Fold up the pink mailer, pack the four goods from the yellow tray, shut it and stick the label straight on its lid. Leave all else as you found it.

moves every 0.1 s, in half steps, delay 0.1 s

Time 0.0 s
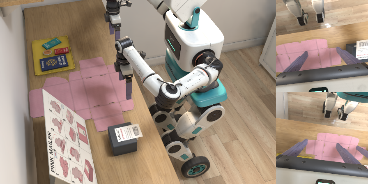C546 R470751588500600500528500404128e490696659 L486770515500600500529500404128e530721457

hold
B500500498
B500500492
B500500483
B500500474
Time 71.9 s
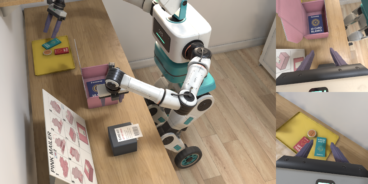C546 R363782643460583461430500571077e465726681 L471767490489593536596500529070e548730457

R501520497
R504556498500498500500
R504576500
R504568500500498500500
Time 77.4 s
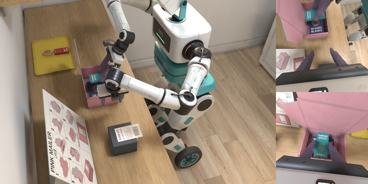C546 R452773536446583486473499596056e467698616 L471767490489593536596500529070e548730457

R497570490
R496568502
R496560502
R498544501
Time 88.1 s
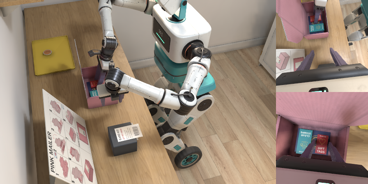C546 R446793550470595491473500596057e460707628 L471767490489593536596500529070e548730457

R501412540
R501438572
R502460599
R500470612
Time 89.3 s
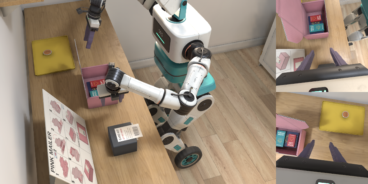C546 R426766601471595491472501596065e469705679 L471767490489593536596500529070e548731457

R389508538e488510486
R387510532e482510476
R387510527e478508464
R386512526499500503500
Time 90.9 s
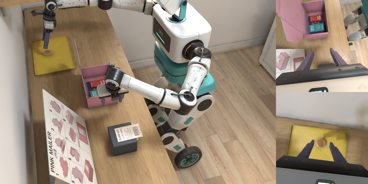C546 R362782620471595491472500596068e454723645 L471767490489593536596500529070e548730457

hold
hold
R502526499
R504554500
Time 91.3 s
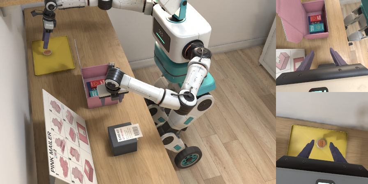C546 R362782619470595491471500596068e454723644 L471767490489593536596500529070e548730457

R503564501
R502556499
R502544499
R501532502
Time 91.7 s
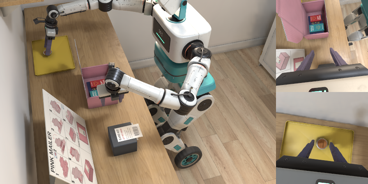C546 R363795619470595491471500596068e454727648 L471767490489593536596500529070e548730457

R501518502
hold
hold
R500500500500500500472
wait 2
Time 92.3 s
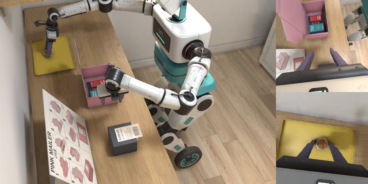C546 R363799620470595491471500596068e454729649 L471767490489593536596500529070e548730457

hold
hold
hold
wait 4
R499494498
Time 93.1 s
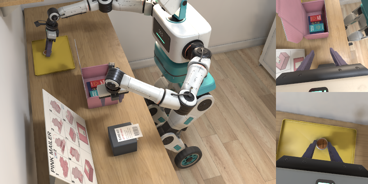C546 R363799620470595491471500596050e454729649 L471767490489593536596500529070e548730457

R499474498
R500452500
R503442501
R501446502
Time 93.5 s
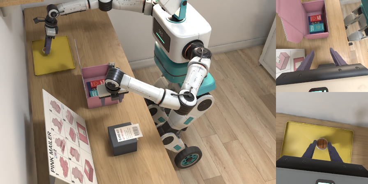C546 R363792619470595491471500596050e454727648 L471767490489593536596500529070e548730457

R500468500
hold
R500500500
hold
R502492499
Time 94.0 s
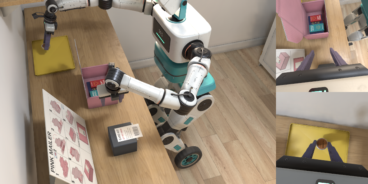C546 R363786619470595491471500596050e454724648 L471767490489593536596500529070e548730457

R512452498
R525412496
R547420490
R567456484
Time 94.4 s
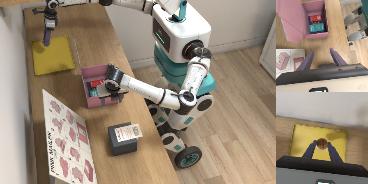C546 R365776619470595491471500596050e456718651 L471767490489593536596500529070e548730457

R575476484e527466570
R593480479499502498500
R611486474
R619492472
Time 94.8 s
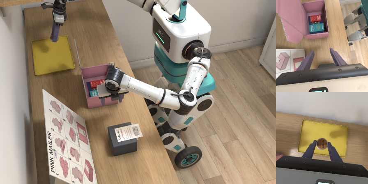C546 R382768615469595491472500596050e462710667 L471767490489593536596500529070e548731457

R619498472
R617500468500500496500
R615502465
R613502457e512478505
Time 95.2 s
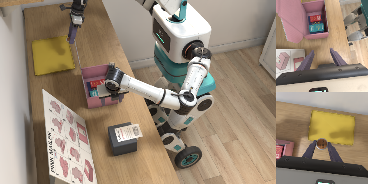C546 R407767609469595491472500596050e468708678 L471767490489592536596500529070e548731457

R610502447
R603502435
R596502425
R585502413
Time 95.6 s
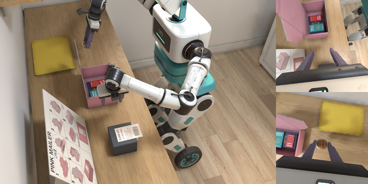C546 R431767598469595492473500596050e469703677 L471767490489593536596500529070e548730457

R573502403e482464409
R556502394499500498500e484466395
R543502387e488476386
R533504384e493486383
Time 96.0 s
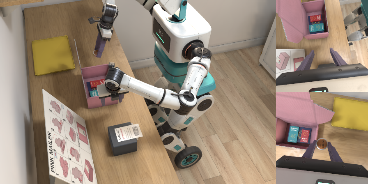C546 R447767577470595492473499596050e465695657 L471767490489593536596500529070e548730457

R524504382
R519506380498500501500
R515512382
R509532391
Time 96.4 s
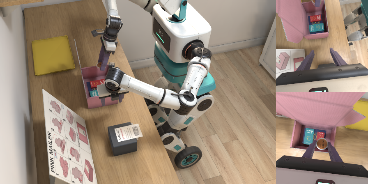C546 R453768552471595493473499596050e465694631 L471767490489593536596500529070e548730457

R502552408
R496566447
R495570482
R495568498
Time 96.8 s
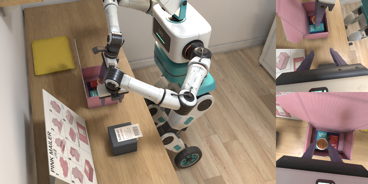C546 R455779533471595493473499596050e467701611 L471767490489593536596500529070e548730457

R498562501
R500548500
R500530500500500500510
R499514503500502500509
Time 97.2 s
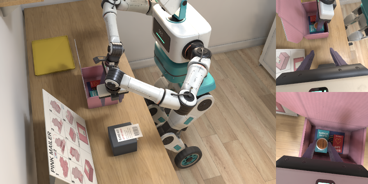C546 R455792532470595492473500596050e466707610 L471767490489593536596500529070e548730457

hold
hold
R500500500
hold
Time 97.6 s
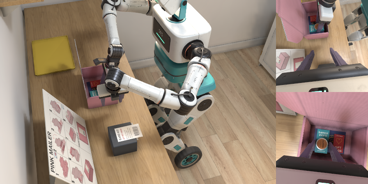C546 R455794533470595492474500597059e465708609 L471767490489593536596500529070e548730457

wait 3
R500456500
R499414503e512454518 L498498501
R496398518500498500500 L494482506499498498500
R495406537501492497504 L487464509498494496500
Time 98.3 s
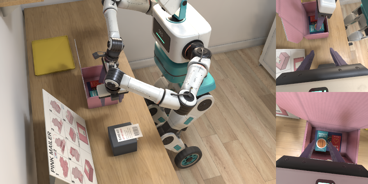C546 R454782533470595492474500596059e467703611 L470766490489593536596500529070e548730457

R491416559504482491500 L478444514495480491500
R488424575507470487507 L472430520492464486500e454448528
R484426579506462485500 L465426524490456482500e446436539
R474426578505458484504 L458430527490452482500e443426549
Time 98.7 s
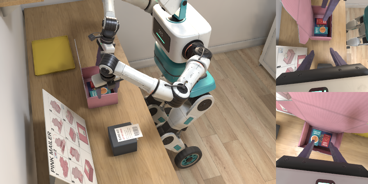C546 R452763547478597490458500591066e465696626 L465753494490595531588494547070e540723461

R458430569507456483500 L448442530490450482500e442430561
R440436558505456484500 L441456534489450483500e436434574
R423444542502458483500 L432470537488450486500e437442585
R410452531499460485500 L428482539489452488500e435454597
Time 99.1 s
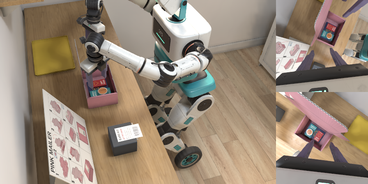C546 R442748561494599487431505572070e463696640 L454742500495598521563487577070e527708474

R410466522499468489500 L430496538491464491500e435478602
R417482515500480496500 L436508533494478497500
R449512507502490499500 L460530519497488499500
R480542502 L485548506
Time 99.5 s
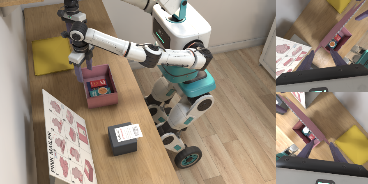C546 R424742565505599486418512556070e462699633 L440741508497599514542489590070e513702496

R495554498 L497554499
R499550498 L500550500
R500530500 L498530501
L500510500
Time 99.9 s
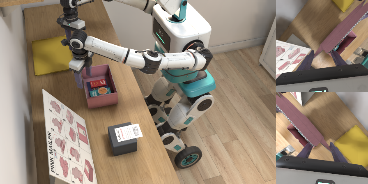C546 R423752565504599487418511556070e460704634 L439752509496599514541489590070e513707492

hold
hold
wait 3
L500498500
hold
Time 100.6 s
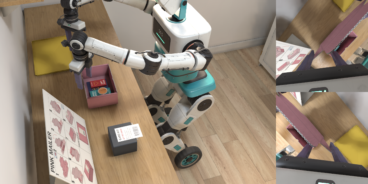C546 R423753565504599487418511556070e459705635 L439752509496599514541489590070e513708491

hold
hold
R499502498499514498497 L499500503499486498497
R501502497500528496500 L499502503500472496500
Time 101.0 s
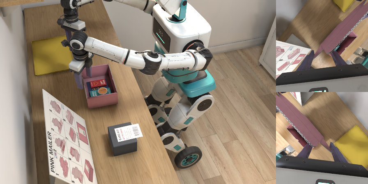C546 R422752565504599487419511557070e459705635 L439752509496599514540489591070e513708491

R503502496502534495500 L499502503502468495500
R503502496503534496497 L499502503503468496497
R504502500501534497500 L502502504503466496500
R507502501500534496496 L506502503502466495497
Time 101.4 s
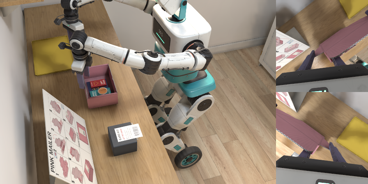C546 R423753564504599487436512576064e460704635 L439753509496599514516487598064e513708492

R508502502502534495500 L509502504500466496500
R510502501502534495496 L511502503500466496495
R510502501503534496500 L512502505500466496500
R511504499505534497492 L510504506497466495492
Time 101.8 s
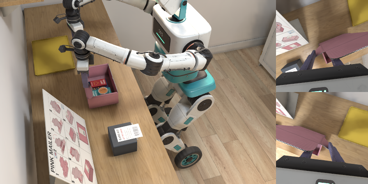C546 R425753565504599486458514590057e460703637 L441753510496599513491487599056e514707490

R514506497511530499500 L510506510494472494500
R520506491512524500480 L512506518492478493480
R525508484514514501500 L512508526487484493500
R524508482515506503470 L511506528485492497470
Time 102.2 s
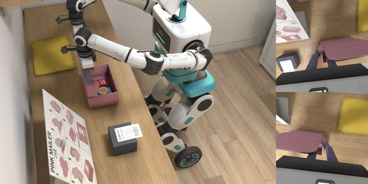C546 R428754564501600493477507597030e461702635 L443754512498600506471493595030e515706489

R515506494510502501500 L509506513490498499500
R506504506503500501500 L508504498
R504504500 L504504503
L501504502501502497500
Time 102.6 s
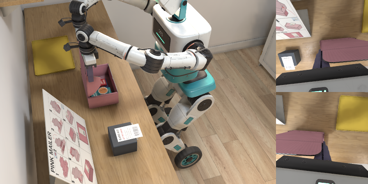C546 R431755564499600500479500598002e462700632 L445754513498600500468500595002e515705490

R502504499
R503506501500500500500 L502504504500502500500
R513510502498500513500 L512510505497502511500
R523514505494500526500e507478555 L523514508493502524500
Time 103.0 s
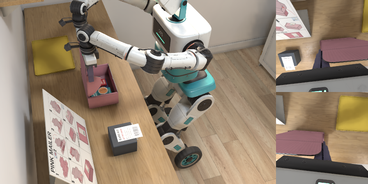C546 R431755564497600499480500598002e462700632 L446755513497600499468500595002e516704489

R529520507492498532500e511474562 L528520510492500532500
R529524507491498534500e511480553 L528522510492500532500
R529526507491500534500 L527526508490502533500
R529528507491500534500 L527528508490502533500
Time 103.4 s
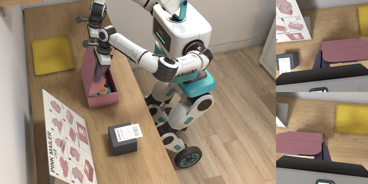C546 R437758566472596492479502598002e464695645 L452757515471595491468499595002e528704476

R526530506493498533500 L524530507492500532500
R523532505495498532500 L523532505492500532500
R523534505495500532500 L522534506491502530500
R522536506494500531500 L521536505491502530500
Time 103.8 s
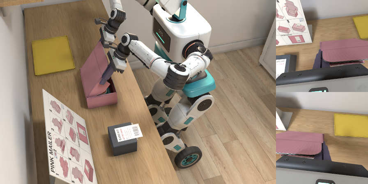C546 R443763568445582485478504597002e466692650 L457763517445582484469497595002e538706467

R519536506494500531500 L519536506493500529500e508518489
R518536504494502531500 L518538504493500529500e499522494
R515538503494502531500 L516538505493500529500
R514538504493500529500 L514538504493500529500
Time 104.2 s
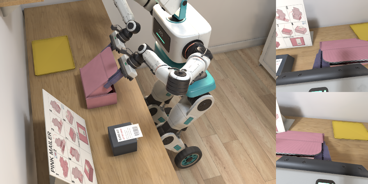C546 R447770569425563479477505597002e466691643 L461770518425562479470496595002e540710464

R510526501496500518500 L509526504495500516500
L504512503499500503500
R502506499
hold
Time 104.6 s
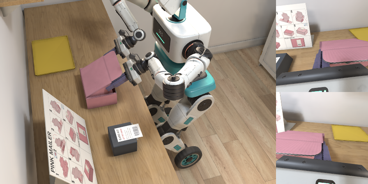C546 R448774569418552477476505597002e465694631 L463773518417551477470495595002e537717464

R500500500500500500500 L500500500500500500500
hold
hold
hold
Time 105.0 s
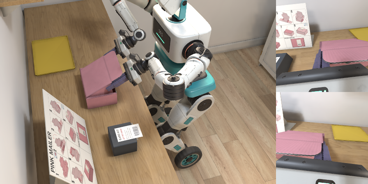C546 R448774569418552477476505597002e465694631 L463773518417551477470495595002e537717464

R500500500 L500500500
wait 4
R500500500500500500510 L500500500500500500510
R500500500500500500508 L500500500500500500508
hold
hold
hold
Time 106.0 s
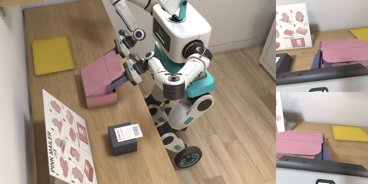C546 R448774569418552477476505597008e465694632 L463773518417551477471495595012e537717464

hold
R500500500500500500510 L500500500500500500510
hold
hold
hold
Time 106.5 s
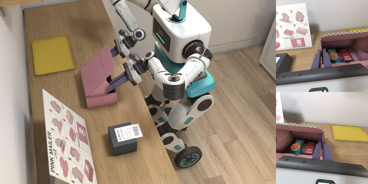C546 R448773569418552477476505597020e465694632 L463773518417551477471495595010e537717464

hold
hold
R505498502504500491500 L505498502501500490500
R517488507511500471503 L520488503506502469500e526486488
R529478511515498457500 L531478506507504455504e532476487
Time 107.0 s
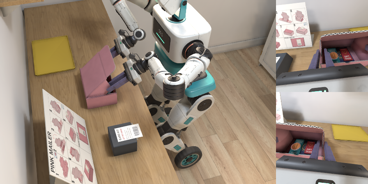C546 R449773569419554477476504597020e465694633 L463773518419554477470496595020e537716464

R537472514515496453500 L539472508509506450500e527458499
R532468521515496453505 L538464502508506452506
R508468553510496465500 L534450475506508465500
R476472581504496475521 L524438448502514474508
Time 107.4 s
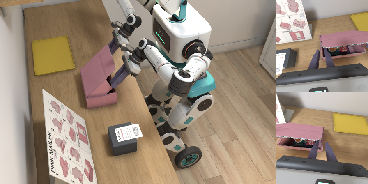C546 R455767573442580484475501597028e468689649 L470767519441579484473500596026e544709463

R444484585496496477500 L509430441495530478500
R417498568493496474524 L491424446488546477510
R398514538494496472500e503554560 L470422462485558476500
R390522508492496473525e488538511 L454424482488562477510
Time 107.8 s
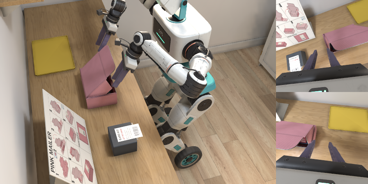C546 R444764589459589481472508596070e470700677 L473751508454588492495506600044e554707459

R391528484491496471500e471530472 L444428501491564480500
R399534469491494471516 L439434517492564481509
R415540444490494474500 L436450537494564485500
R435544424490496474500 L434466554496566489503
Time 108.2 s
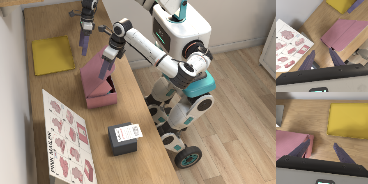C546 R421769587482595474472520594110e465708673 L462735507469595505543509590063e541701468

R467544406489496472500 L439482568499566489500
R494544396488494474500 L445496575502566492500
R515542389492496481500 L449504582504566495500
R529538386495498487500 L452510583505560497500
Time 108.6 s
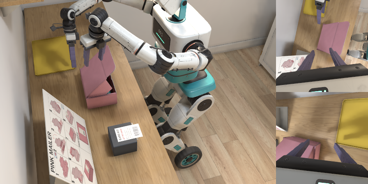C546 R412779569504594466475534591109e456716651 L448730522484597518582503557066e522699485

R534538383497498495500 L452512588505542497500
R533534393 L456512583504524500500
R520520437 L474508548501510502500
R509506479 L491502512
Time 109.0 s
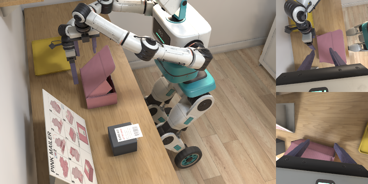C546 R419787545511593464476537590109e455722630 L438733540494596526596499527066e509700508

hold
R500500500
hold
hold
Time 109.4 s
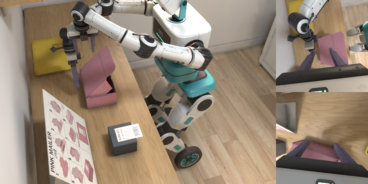C546 R420788542510593464476537590109e456723629 L437733542493597525597500526066e508700510

R503506501 L514508504
R508514502 L537522509
R511520503 L555532513500500500503
R513520502 L563536516
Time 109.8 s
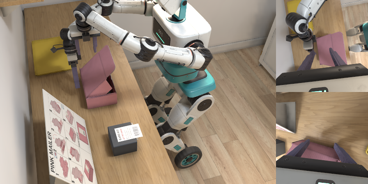C546 R420789543510593464476537589109e455723630 L441735543493597525596500526066e510701503

R511518503 L561540517502502499507e529516436
R511510503e499494507 L556548515
R508502502 L552552512502500499510
R505498502 L547556511500500500500
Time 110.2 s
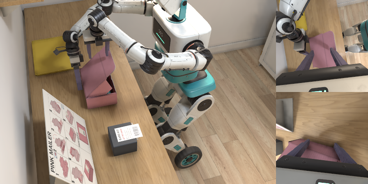C546 R423793543510593464476537590109e455724632 L454744546492597525597501526073e516705488

L542560511499500503500
L538564511498500505500
L534566509498500508505
L529566507497502511500
